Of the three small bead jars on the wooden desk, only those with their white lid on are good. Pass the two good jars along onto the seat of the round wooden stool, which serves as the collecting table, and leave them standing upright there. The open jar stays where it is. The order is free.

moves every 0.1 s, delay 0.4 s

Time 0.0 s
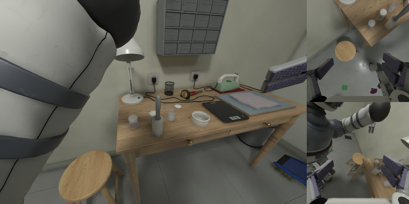C529 R541520271410542515499464593120e612514201 L427531312515594530592498460120e484492286

hold
Le500495494
Le500487484
Le499483477
L500500499500500500460e497482474
L501503503500502500460e496485478
L502508508501505500460e495490489
L505518515502510499482
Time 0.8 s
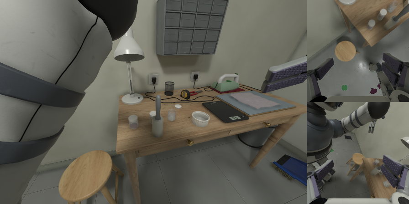C529 R541520271410542515499464593120e612515201 L427531312515594530592498460120e484490283

L508526521502514498500
L513533526502516498500
L517537530502516498500
L521537531502513499500
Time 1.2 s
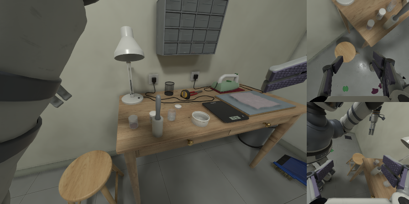C529 R541520271410542515499464593120e612515201 L428533315517594530590498456080e482484275

L525536531502511499500
L530535530502506500500
L534533529
L538529527500496502500
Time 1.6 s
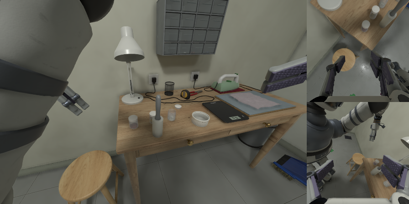C529 R541520271410542515499464593120e612515201 L434547326526593527578496437070e479486281

L541527525499492503500e529520493
L541522521499488503500e516499481
L539518518499486503500e502483476
L534511513499489503500e497482481
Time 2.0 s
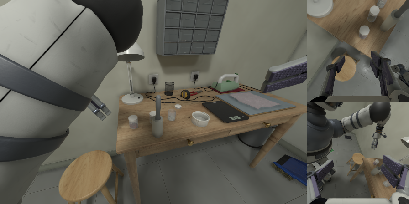C529 R541520271411542515499464593120e613514201 L448563339527593526574497433070e487496287

L527506509500494502500e498490489
L517503506e499495494
L509503503e499499498
L503501502
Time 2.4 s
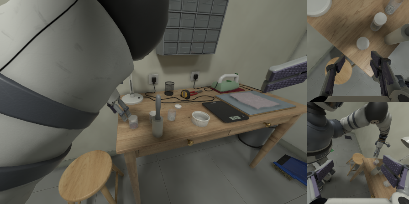C529 R541520271410542515499464593120e612514201 L463570346519594527583499445070e491494281

hold
L501500500
hold
hold
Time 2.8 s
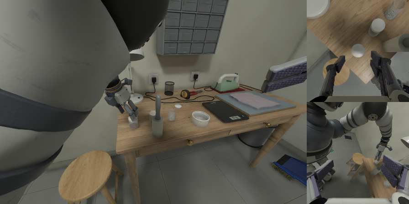C529 R541520271410542515499464593120e612514201 L469572348517595528585500448070e491492278

L500504501
L501511504
L504521507
L505529509
L506531509e493506517
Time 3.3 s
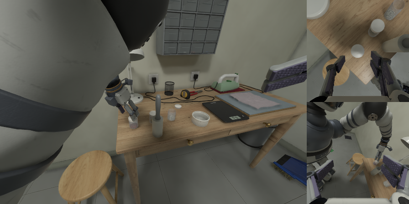C529 R541520271410542515499464593120e612514201 L469572348517595528585500448070e491492278

L505529509500499500483e490504516
L504522507e494505512
L503517505e499508509
L502509503e500504505
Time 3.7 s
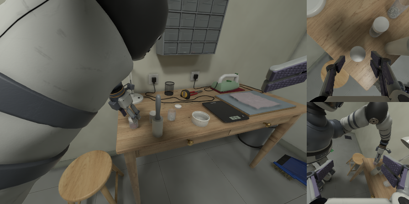C529 R541520271410542515499464593120e612514201 L471581351517595528585500448070e490496284

Le500502502
L500501500
L500500500501500500489
hold
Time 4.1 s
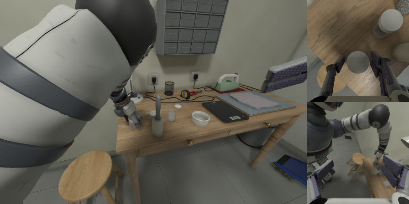C529 R541520271410542515499464593120e612514201 L473590354517595528586500448063e488498288

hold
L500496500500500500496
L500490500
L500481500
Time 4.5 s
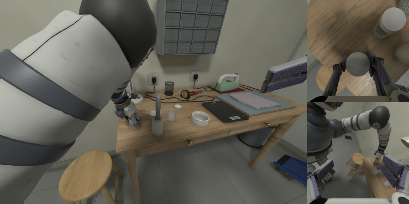C529 R541520271410542515499464593120e612514201 L473591354517594528586500448044e488498288

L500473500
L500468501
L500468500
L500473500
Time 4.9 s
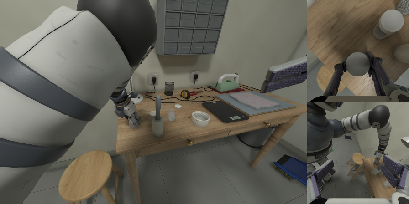C529 R541520271410542515499464593120e612514201 L473588354517594529586500448044e489497286

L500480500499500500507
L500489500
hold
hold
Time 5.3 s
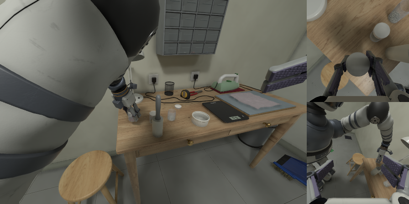C529 R541520271410542515499464593120e612514201 L473575354517594529586501448045e489493281

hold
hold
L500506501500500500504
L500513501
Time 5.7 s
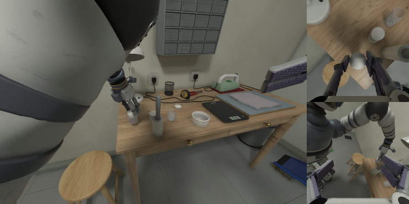C529 R541520271410542515499464593120e612514201 L473571354517595528586500448046e489492281

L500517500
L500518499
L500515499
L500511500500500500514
